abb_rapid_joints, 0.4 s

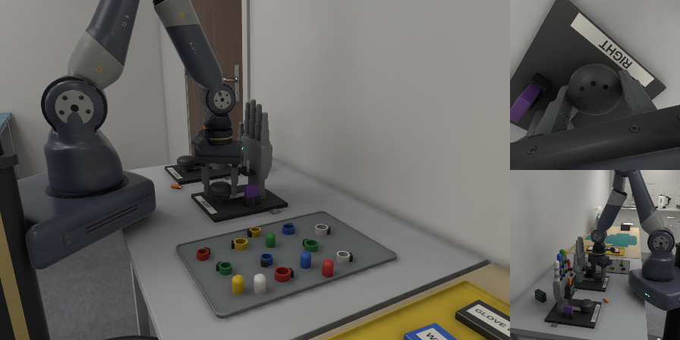R joints 41 34 121 -1 25 120, 281 -191 43, -1 -1 -100, -36 93 0, 57. Torso joints 472. Base. Camera -424 -663 362, 84 45 -30, 47 -88 0
MoveAbsJ [40.6,34.3,121.2,-1.2,24.7,119.6], vmax, fine, tool0;
g_MoveTo 57.2;
Set_torso [471.9];
Set_base [0.0,0.0,0.0];

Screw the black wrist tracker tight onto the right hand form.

MoveAbsJ [40.5,34.3,121.1,-1.3,24.8,121.4], vmax, fine, tool0;
g_MoveTo 67.9;
Set_base [-0.1,0.0,0.0];
